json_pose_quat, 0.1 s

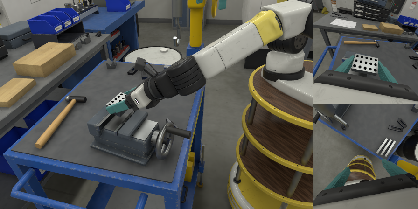R 459 -230 1284, 0 0 -100, 0 -100 0, 110. L 863 -149 1067, 45 -72 -53, -85 -53 0, 76. Camera 1033 440 1475, -37 -73 -58, -87 49 -6
{"right": {"position": [0.459, -0.230, 1.284], "rotation": [0.000, -1.000, 0.000, 0.001], "gripper": 0.110}, "left": {"position": [0.863, -0.149, 1.067], "rotation": [0.234, 0.765, -0.427, 0.422], "gripper": 0.076}}

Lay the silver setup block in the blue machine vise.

{"left": {"position": [0.881, -0.136, 1.063], "rotation": [0.203, 0.797, -0.418, 0.385], "gripper": 0.066}}
